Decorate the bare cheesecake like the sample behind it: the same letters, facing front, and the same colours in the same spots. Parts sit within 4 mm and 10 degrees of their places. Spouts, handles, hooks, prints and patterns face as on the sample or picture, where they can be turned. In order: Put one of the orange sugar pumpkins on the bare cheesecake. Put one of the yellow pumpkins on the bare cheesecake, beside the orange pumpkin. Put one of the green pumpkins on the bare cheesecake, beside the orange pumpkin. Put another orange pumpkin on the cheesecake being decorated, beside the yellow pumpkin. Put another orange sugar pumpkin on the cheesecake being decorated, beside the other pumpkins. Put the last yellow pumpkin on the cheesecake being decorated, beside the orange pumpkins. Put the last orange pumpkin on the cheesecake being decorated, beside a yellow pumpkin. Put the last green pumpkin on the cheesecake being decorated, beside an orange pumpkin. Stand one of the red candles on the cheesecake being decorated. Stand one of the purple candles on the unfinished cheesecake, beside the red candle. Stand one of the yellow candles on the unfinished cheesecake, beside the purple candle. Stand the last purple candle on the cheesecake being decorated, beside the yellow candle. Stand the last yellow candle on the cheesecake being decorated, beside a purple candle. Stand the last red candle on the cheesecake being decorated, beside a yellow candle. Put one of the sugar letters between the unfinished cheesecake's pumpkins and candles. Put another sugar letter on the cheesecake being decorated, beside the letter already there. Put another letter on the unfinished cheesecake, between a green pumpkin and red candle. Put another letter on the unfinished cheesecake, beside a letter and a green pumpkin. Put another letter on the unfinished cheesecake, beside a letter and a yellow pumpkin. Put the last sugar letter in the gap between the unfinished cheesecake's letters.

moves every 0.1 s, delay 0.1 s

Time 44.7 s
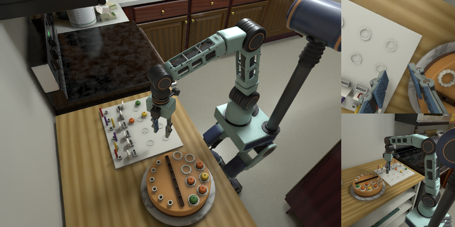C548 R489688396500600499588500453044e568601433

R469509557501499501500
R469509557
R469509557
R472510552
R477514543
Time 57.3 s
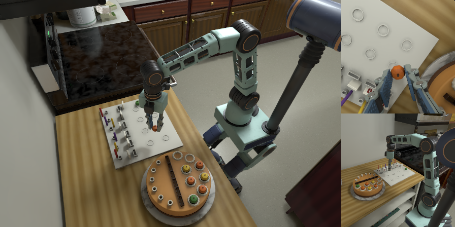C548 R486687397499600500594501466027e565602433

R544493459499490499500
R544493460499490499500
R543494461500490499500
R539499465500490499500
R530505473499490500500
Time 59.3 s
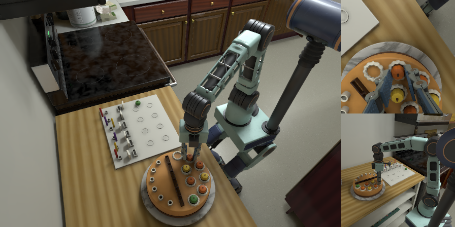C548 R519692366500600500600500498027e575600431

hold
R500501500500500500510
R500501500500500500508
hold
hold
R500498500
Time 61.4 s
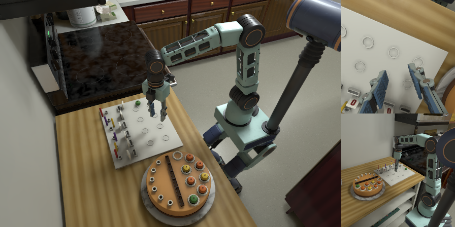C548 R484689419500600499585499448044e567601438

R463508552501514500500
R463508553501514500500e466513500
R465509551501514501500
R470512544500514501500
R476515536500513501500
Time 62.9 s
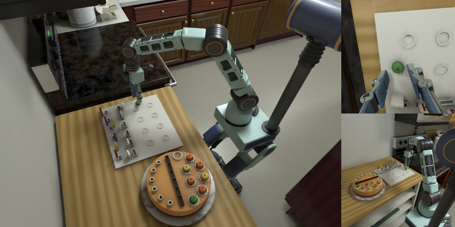C548 R457702458499600500555500417040e541612441

R500515500
R500511500
R500506500
hold
hold
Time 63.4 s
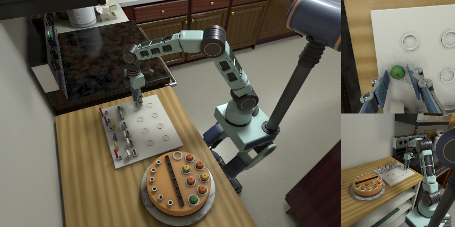C548 R457708458499600500555500417040e540613441

R500499500500500500484
hold
R500500500
hold
hold
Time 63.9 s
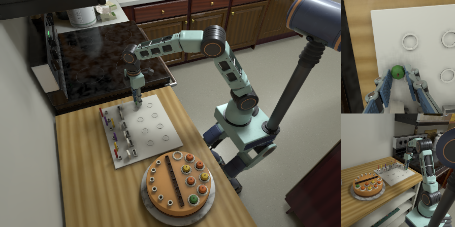C548 R457708458499600500555500417027e540613441

R500500500500500500495
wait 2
R500492500
R501484499501500499500
R506476490501501499500
R512473478
R521476462500501500500
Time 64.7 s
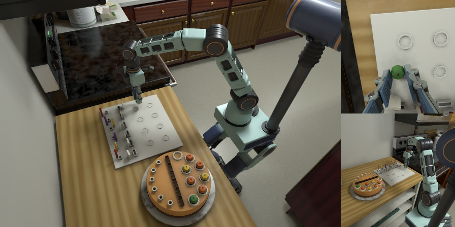C548 R459701455500600500554500416027e542611440

R528484450499502500500
R531488445500502499500
R532489444500502499500
R532489443500502499500
R532489444499503499500
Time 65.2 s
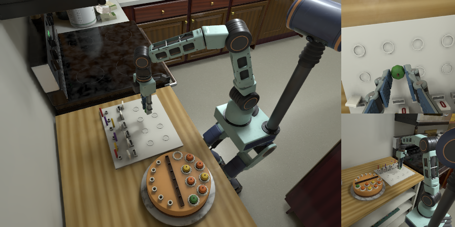C548 R474692428499600501552501414027e558604436

R532489443
R532490444500502499500
R531490444500502499500
R531489445499502500500
R532489443499502500500
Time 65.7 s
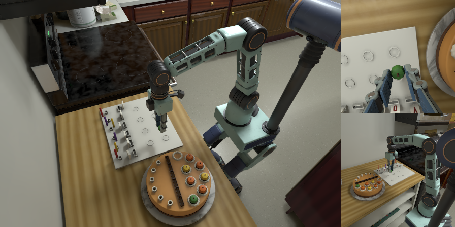C548 R491687397500600501548501412027e569601433

R530490445499502499500
R527495450499502499500
R522501460499502500500
R515508475500502500500
R506511489
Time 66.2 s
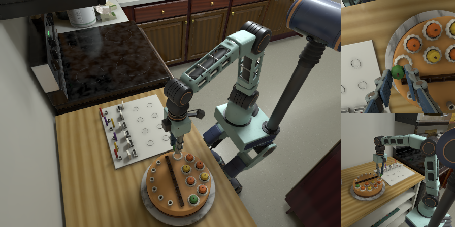C548 R506684371499600500544501410027e571601428

R501507497499501499500
hold
hold
R500505501
R500510501
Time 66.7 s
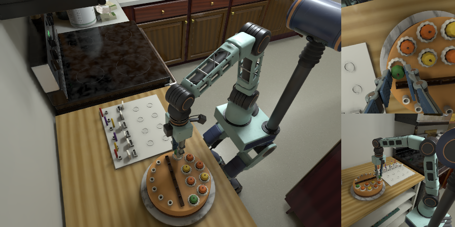C548 R506687369500600500543500410027e571602427

R500510501
R500508500
R500507500
R500505500
R501502501
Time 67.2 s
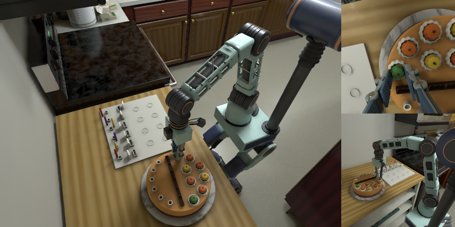C548 R506692369500600500543500410027e570602426

hold
R500502500
hold
R500500500500500500500
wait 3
R500500500500500500510
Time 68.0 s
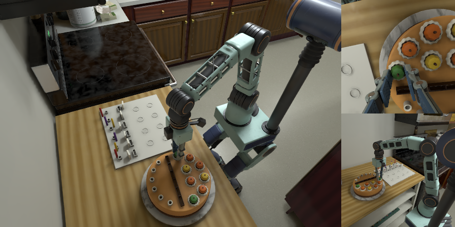C548 R507692370500600500543500410027e570602427

R500500500500500500508
hold
hold
hold
R500495500
R500488500
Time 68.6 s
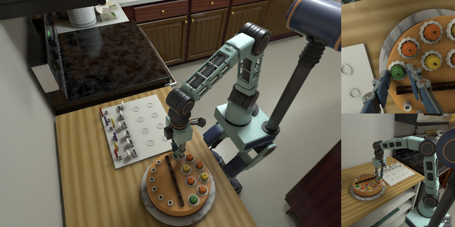C548 R507692370500600500543500410036e570602427

R497480500499505500500
R493475501498511500491
R484479503497519500500
R474489504496525499500
R468497504495528499500
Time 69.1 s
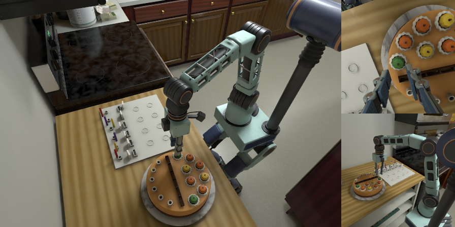C548 R503682370499600497529497404028e571602428

R468501504495528499500
R469502504495528498500
R467503504494528498500
R467503504494528497500
R468502505495527497500
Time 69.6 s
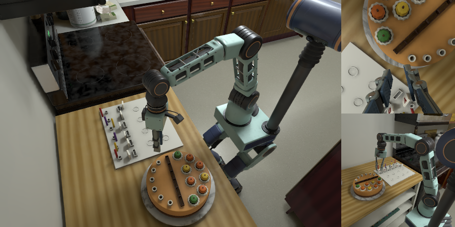C548 R486682372499599488476488404027e563604425

R468503504495527496500
R469503504494527496500
R469503505494527496500
R467503505494527495500
R468503504494526494500
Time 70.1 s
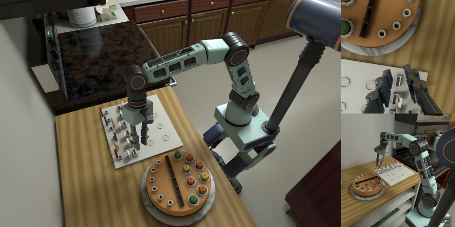C548 R469683375498598478430483430027e552609421

R468503504494526494500
R468502505494527493500
R468503505494527493500
R470507504494527492500
R472511504494527491500
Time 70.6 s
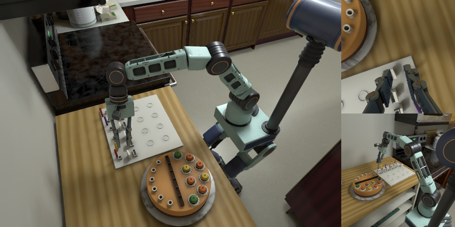C548 R451685378497595469404489475027e539618420

R480514503495523493500
R490513501497516495500
R497507500498509498500
hold
R500500500
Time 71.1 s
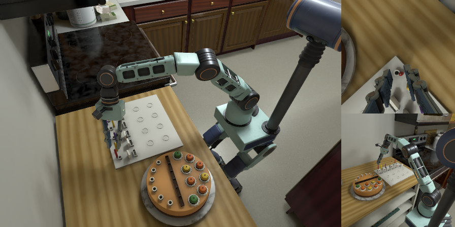C548 R442691379496593463401500511027e532623420

hold
hold
hold
R499505501500500500494
R499511501
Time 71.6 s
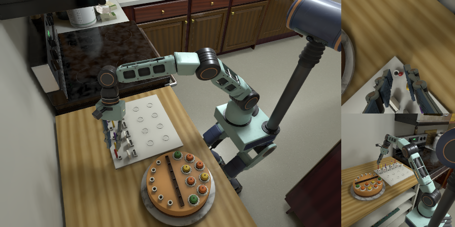C548 R442691379495593463401500511027e532623420

R499517501
R500519500
R500516500
R500512500
R500506500
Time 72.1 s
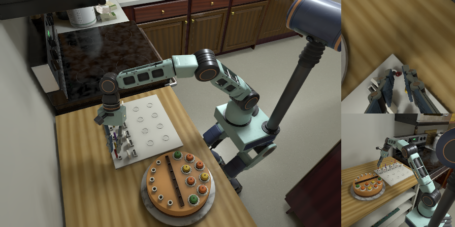C548 R442699379496593463401500512021e531624419

hold
hold
R500499500500500500487
hold
hold
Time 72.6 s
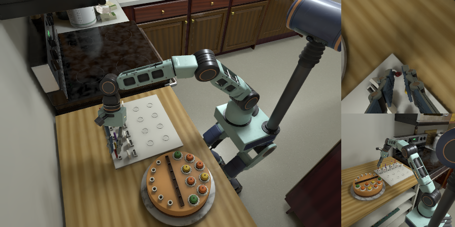C548 R442700379496593463401500511016e531624419

hold
hold
hold
R500493500500500500497
R501483499
R505470496500499500500
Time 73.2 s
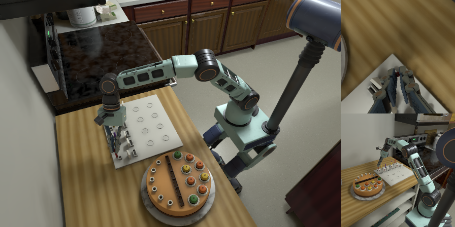C548 R442698379496593463401500512008e531624419

R510462490
R522463479
R532469468
R541476459500499500500
R543484458
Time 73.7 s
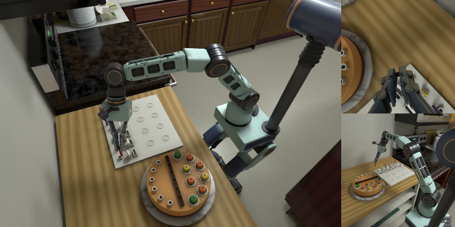C548 R453680368496593463401500511008e539618418

R546489455500498499500
R547491454
R545493455
R546494456500499500500
R547493455
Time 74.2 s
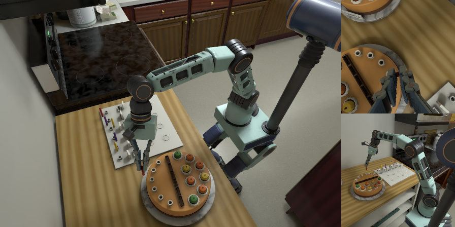C548 R477675344497593463400500509008e555611414

R544494456500499500500
R539499462500499499500
R531505469500499499500e513501489
R520509481
R509512491
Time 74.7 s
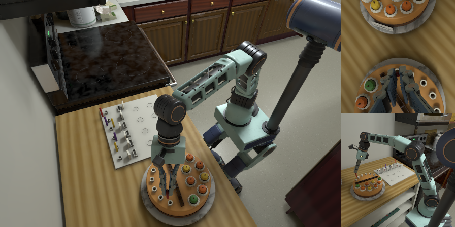C548 R498675323497593463400500507008e564609409

R502508498499499500500
hold
hold
hold
R498504501
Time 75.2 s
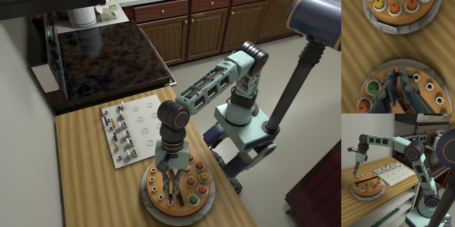C548 R499677322498593462400500506008e565609408

R498507502
R499509502
R500508501
R500508500
R499508500
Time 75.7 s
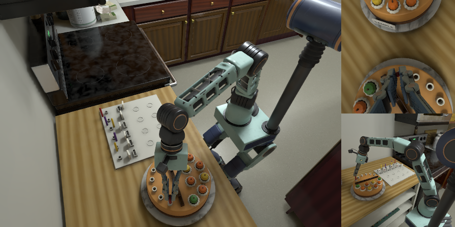C548 R499681323498593462400500506008e565609408

R500508500
R500509500
hold
hold
R500500500
hold
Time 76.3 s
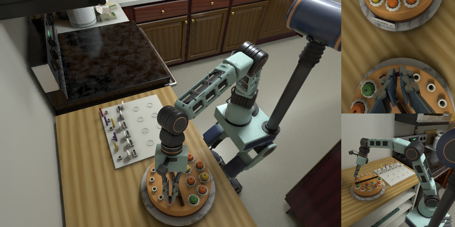C548 R499683323498592462400500506008e565609408

hold
hold
R500500500500500500510
hold
hold
hold
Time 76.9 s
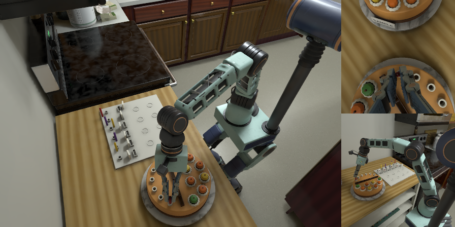C548 R499683323498593462400500506014e565609408

hold
R499496500
R499490500501501500508
R499480502501502500500
R498473504501503499500
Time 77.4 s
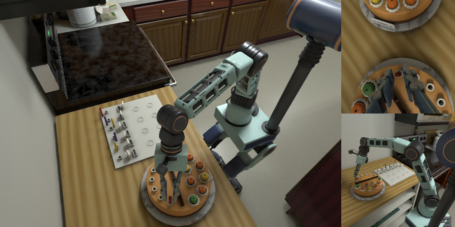C548 R499681323497593463400500507024e565609408

R490476514502505499500
R479488526503507499500
R470498537503508498500
R464505544502508498500
R462509547502508499500
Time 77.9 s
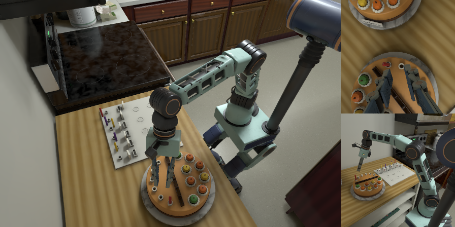C548 R491672333496594467401501517026e563609410

R462510548503509499500
R463509547503509499500
R462509547503508499500
R462509547503508499500
R461509547503508499500
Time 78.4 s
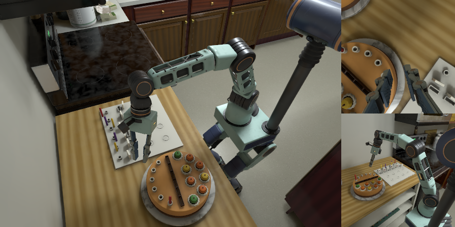C548 R470677359493596472405503532026e556610414

R462510547503509500500
R463509547503509500500
R462509548503509500500
R462510546503508500500
R468512540502508500500
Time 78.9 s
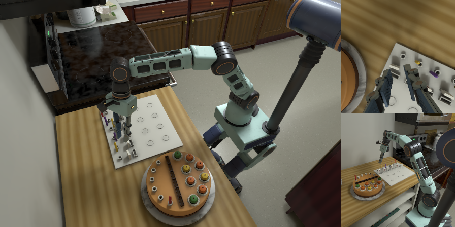C548 R450682386491597478412502548026e543616417

R475515532502509500500
R484516520502507501500
R492514509502505501500
R498509503
hold
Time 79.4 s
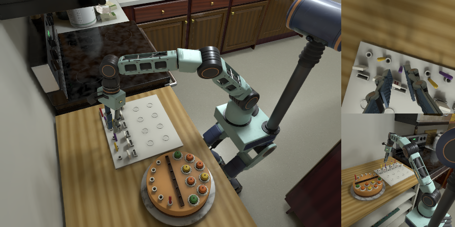C548 R438690400488598483419501559026e534621419

hold
hold
R500505500500500500494
R500511500
R500515500
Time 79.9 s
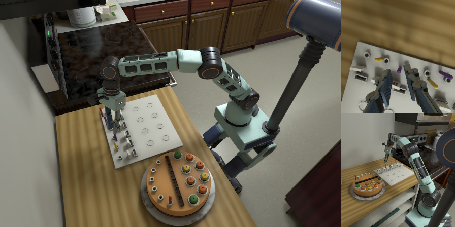C548 R438691401488598483419500559025e534621419

R500517500
R500516500
R500512499
R500506500
R500502500
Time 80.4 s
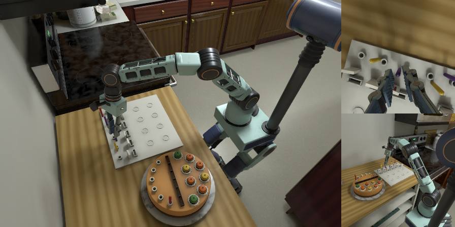C548 R438699401488598483419500559020e534622418

hold
R500500500500501500487
hold
R500500500500500500500
hold
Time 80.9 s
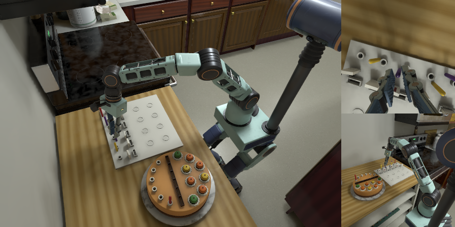C548 R438700401488598483420500560013e534622418

hold
hold
R500500500500500500497
hold
hold
hold
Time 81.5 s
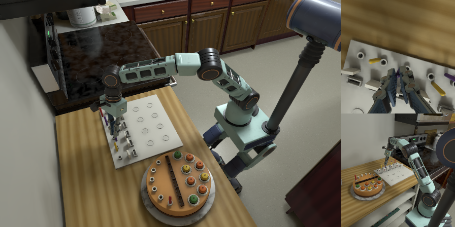C548 R438700401488598483420500560008e534622418

hold
R500493500
R500486500500499500500
R501480500501492502500
R501478498503482504500
R503477495504473505500
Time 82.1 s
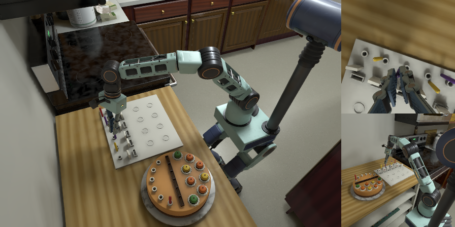C548 R438693400487598483415498553008e534621419

R505479493505466506500
R507481491506463506500
R509482488506463506500
R510485486505464506500
R511487485505464506500
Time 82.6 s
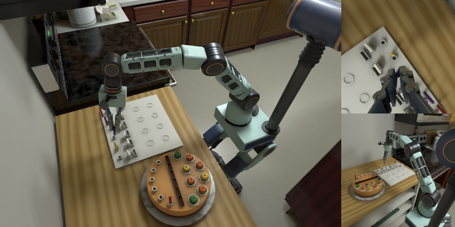C548 R442683395487598485402485490008e537619421

R512489484505465506500
R512491483505465506500
R513491482506464506500
R514493482506464506500
R514495481506464506500
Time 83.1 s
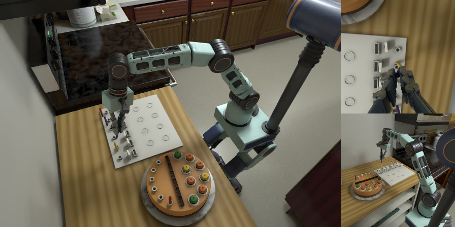C548 R448677386485598486432480430008e542615421

R513495482506465505500
R513496481506465505500
R513497481506464505500
R514497482506463505500
R514498482506463505500
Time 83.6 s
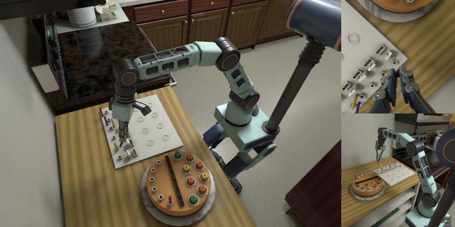C548 R456675376485598488493487401008e546613420

R513498481506463505500
R513498481506463505500
R513498481506464505500
R514498481506463505500
R514499481507463505500
